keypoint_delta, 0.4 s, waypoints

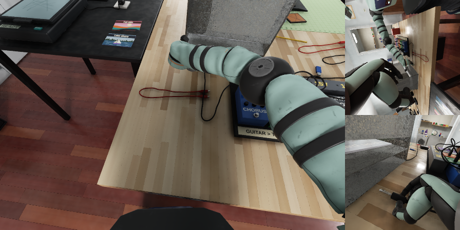R 143 460 528, 9 82 56, 99 0 -16, 3, tips 14 26 90, 16 46 91, 5 36 57. L -428 173 295, 21 64 74, -96 0 27, 13, tips 14 -21 90, 14 -58 92, 6 -36 62. Base. Head -1 44. Camera 471, 1 84 54, 100 -1 0

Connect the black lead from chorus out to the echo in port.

R501350500504500499495500500t500504497i501495496m500501496 L500500500504500499496500501t500500500i500500500m500499499 B500500500
